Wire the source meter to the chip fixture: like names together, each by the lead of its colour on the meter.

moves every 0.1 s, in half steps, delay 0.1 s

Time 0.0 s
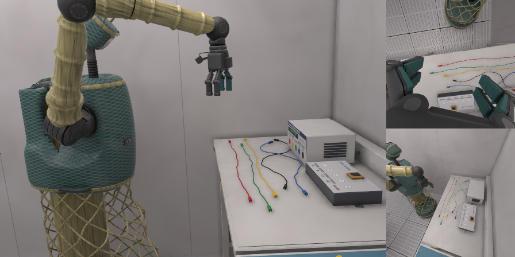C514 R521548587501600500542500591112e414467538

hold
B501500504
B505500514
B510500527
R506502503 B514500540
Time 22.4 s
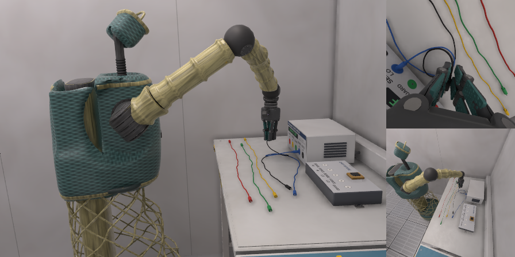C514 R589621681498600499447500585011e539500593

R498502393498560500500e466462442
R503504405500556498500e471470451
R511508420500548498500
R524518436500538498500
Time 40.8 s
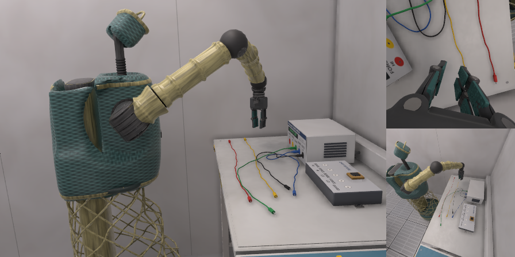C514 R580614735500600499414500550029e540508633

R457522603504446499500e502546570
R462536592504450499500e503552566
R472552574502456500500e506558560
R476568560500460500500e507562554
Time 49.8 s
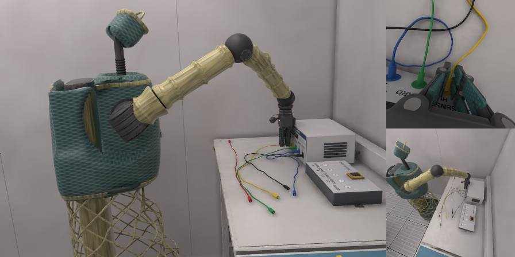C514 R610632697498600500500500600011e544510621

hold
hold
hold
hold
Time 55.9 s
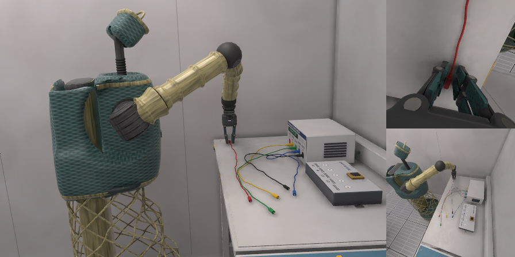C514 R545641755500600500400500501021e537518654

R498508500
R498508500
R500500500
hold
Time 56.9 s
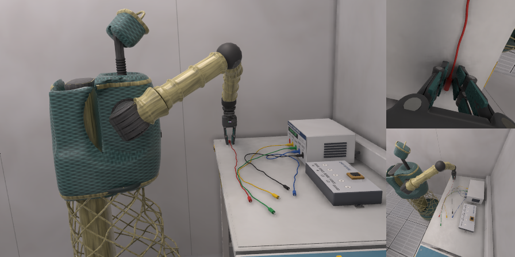C514 R545642755500600500400500501021e537518655

hold
hold
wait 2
R501486494
R500470488
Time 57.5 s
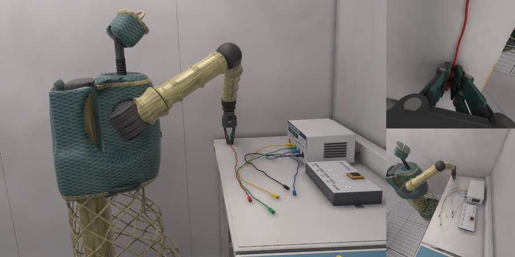C514 R545642755500600500400500501011e537518655

R500456482500506500500
R501450476498514502500
R506450473498524502500
R514452468498534500500e491462467
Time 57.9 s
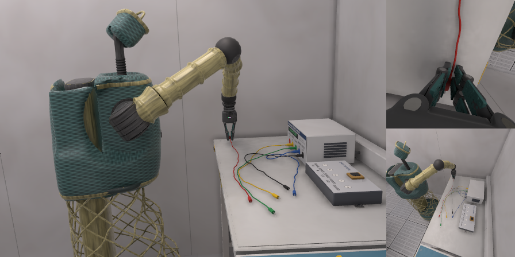C514 R545634751500600500400500506011e535512650

R527454460498544500500
R542458450498550500500
R555470446498554500500
R565484443498558500500
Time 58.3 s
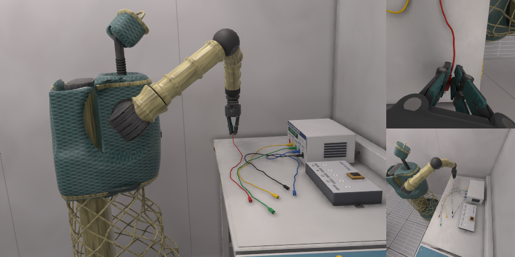C514 R551624743500600500407500537011e533502642

R571494444498560500500e502486467
R573498444498558500500
R573498444498558500500
R571496446500558498500
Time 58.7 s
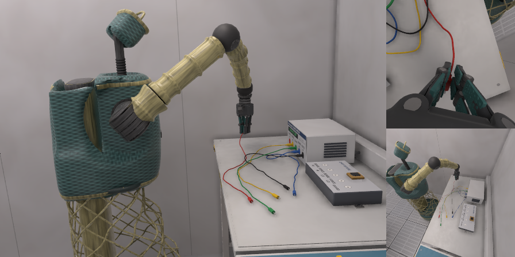C514 R566622730499600499432500573011e533499635

R572500448499558496500e502492482
R572504450500558498500
R569510458500552498500
R562514469500544498500
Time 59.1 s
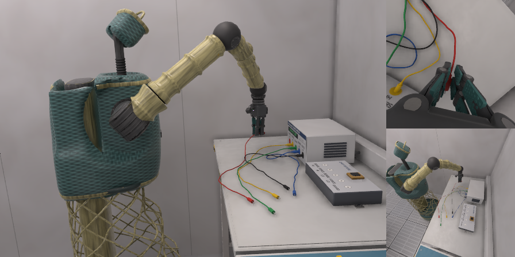C514 R582622718499600500470500596011e533497631

R552520481500534498500
R551524487500526498500
R552530493500514498500
R552532495e527542502
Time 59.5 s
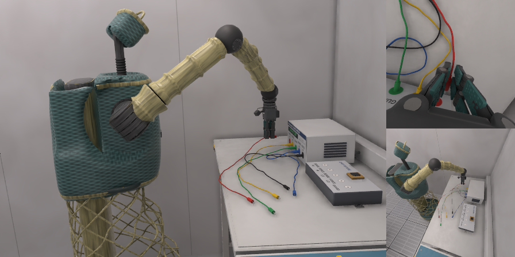C514 R594626713499600500498500600011e536501633

R538528499
R524520499
R510508501
hold
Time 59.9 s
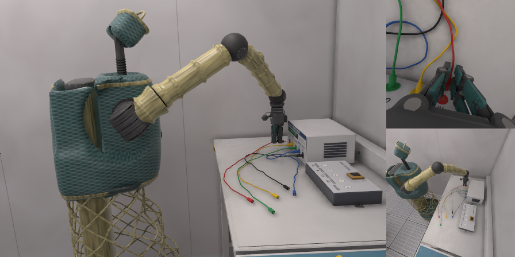C514 R603632712500600500500500600011e540509633

hold
hold
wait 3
R502498500
R506500499
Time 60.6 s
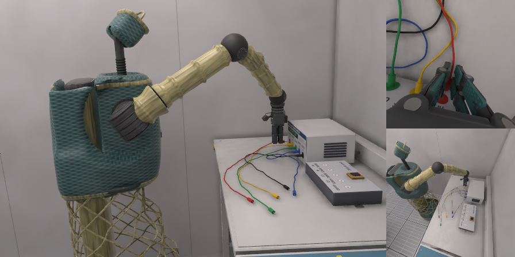C514 R604632712500600500500500600011e540509633

R510500501
R512500500
R510500501
R510500501
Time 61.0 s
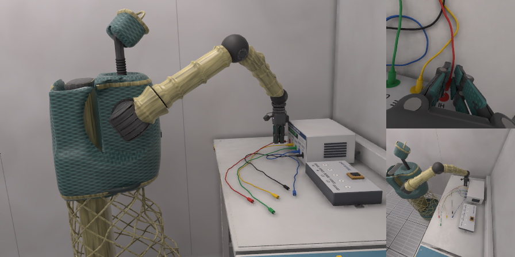C514 R606632712500600500500500600011e541510634

R510500501
R510500501
R510498499
R512500500
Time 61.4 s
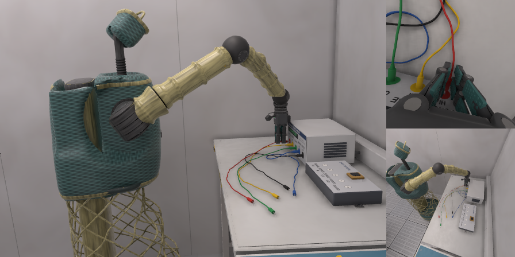C514 R608632712500600500500500600011e542512634

R514500500
R514500500
R514500500
R518500502
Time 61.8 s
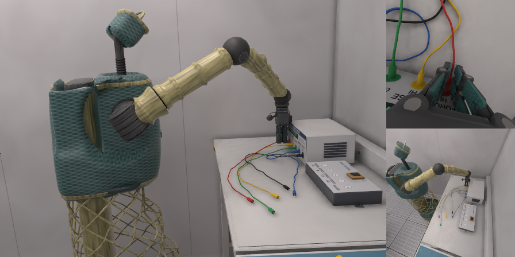C514 R609632712499600500500500600011e542513634

R520500501
R500502500500500500500
hold
R494500501500500498500
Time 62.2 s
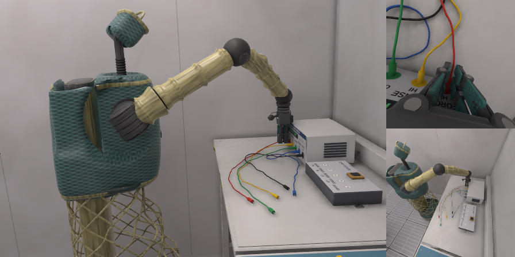C514 R611632712499600500500500600011e543514634

R496500501500500500500
hold
hold
R496500501500500500518
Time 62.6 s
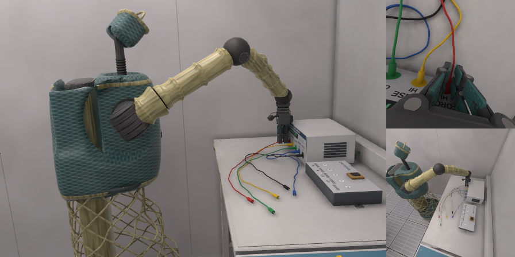C514 R611632712500600500500500600011e542513634

hold
hold
hold
hold
hold
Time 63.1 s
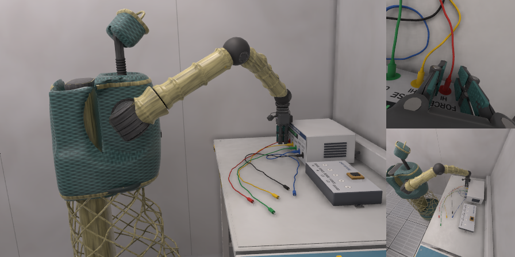C514 R610632712500600500500500600029e542513634

R492484499
R486468500
R478448499
R469436496500502500500
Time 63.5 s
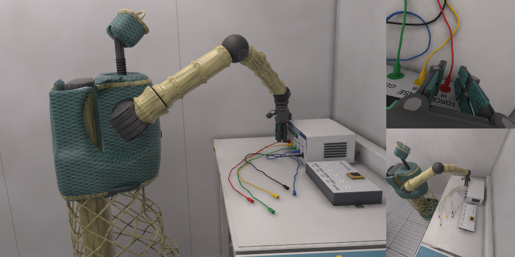C514 R608628712500600500500500600029e541510634

R466432486500508500500e470442474
R464434473500512500500
R465448452500514500500
R467466434500518500500
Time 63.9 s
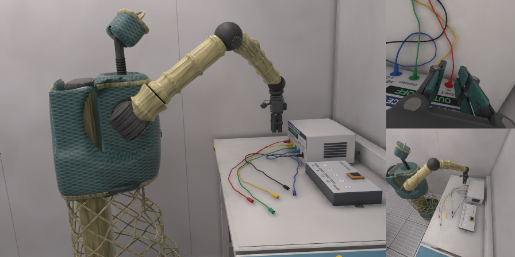C514 R601614708501600500506500600029e534498629

R470484411498522502500
R472498395496524503500e475458437
R472504383496528503500
R471506377498528502500
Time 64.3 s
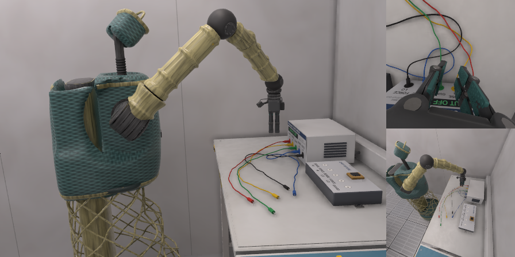C514 R594611687500600499523501597029e527486617

R469504377498528502500
R469504377496530503500e467464436
R471504377496530501500e467468438
R471506375496530501500e466470440
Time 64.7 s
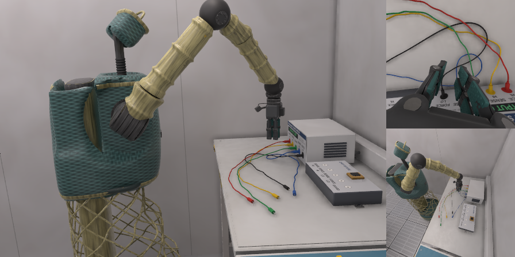C514 R587612660499600498544502590029e520477602

R469506377498530500500
R469504379498528500500
R471504377498528500500e462478445
R471504377498530500500e462480443
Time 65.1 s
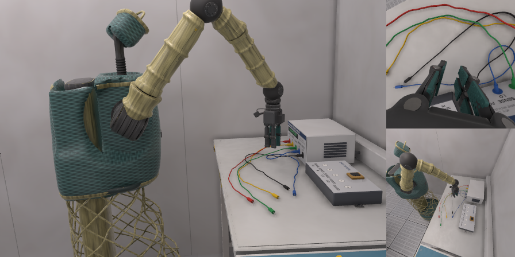C514 R580613633499600498563502578029e512471589

R471506377498530500500e462482447
R471504377498530498500e460484447
R471504379498530498500e460486447
R472506381500530498500
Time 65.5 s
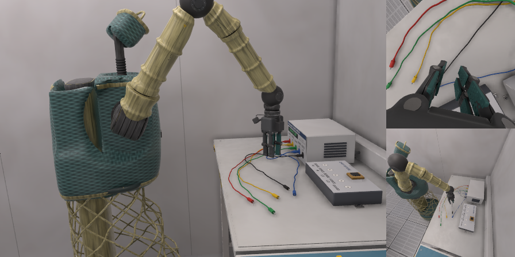C514 R574615606499600498579501561029e503467575

R473518391500528498500
R477530402500524500500
R483550420500520500500e512518468
R487566435500516500500e531528476
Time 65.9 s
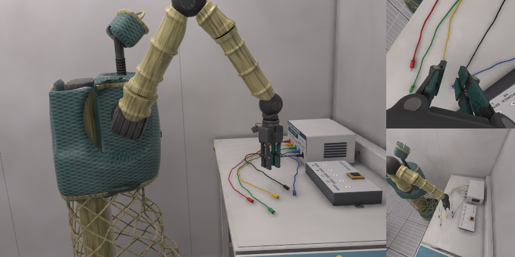C514 R568620583500600500589500545029e497466565

R490570453500510500500e541530488
R492562471498504500500e540528497
R494544483
R496528488
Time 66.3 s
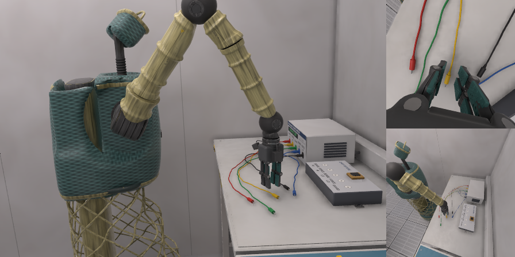C514 R566635573500600500592500539029e506474560

R499514494
hold
hold
hold
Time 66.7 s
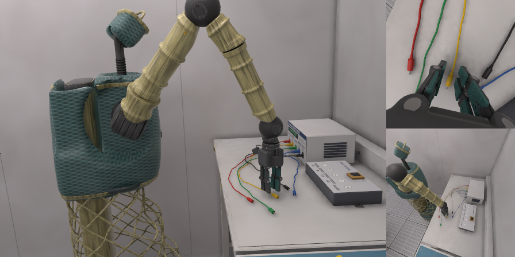C514 R566637572500600500592500539029e508475560

hold
R500500500500500500492
R502504500
R504508501500498500500
